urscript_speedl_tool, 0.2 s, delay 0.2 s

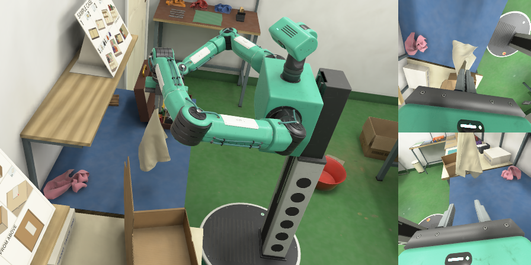R 3 1013 1482, -9 47 -88, -100 -1 9, 49. L -51 858 1247, 0 99 -14, 100 1 4, 2. Base. Camera 2007, 8 61 79, 99 -13 0

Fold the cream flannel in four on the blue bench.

speedl(in_tool([-0.011, 0.040, 0.108, 0.35, 0.31, -0.11]), a=5) # right
rq_move(164) # right
speedl(in_tool([0.000, -0.002, -0.002, 0.00, 0.00, 0.00]), a=5) # left
rq_move(247) # left
set_base([0.000, 0.000, 0.00])
